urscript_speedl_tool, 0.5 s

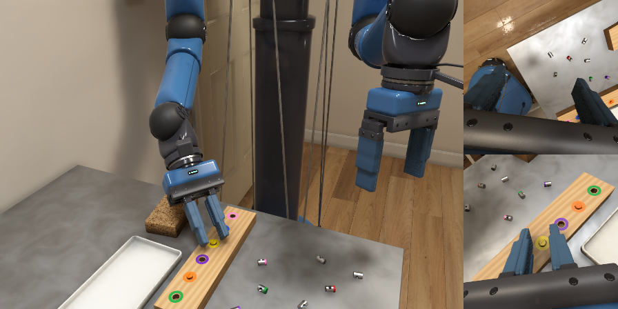R -44 424 480, 36 62 -70, -89 0 -46, 26. L 222 293 454, -4 99 -17, -86 -12 -49, 94. Camera 464, -1 49 87, 100 3 0

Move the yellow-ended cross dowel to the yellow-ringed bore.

speedl(in_tool([0.037, 0.000, -0.078, 0.00, 0.00, 0.00]), a=5) # right
rq_move(93) # right
speedl(in_tool([0.000, 0.000, 0.000, 0.00, 0.00, 0.00]), a=5) # left
rq_move(0) # left
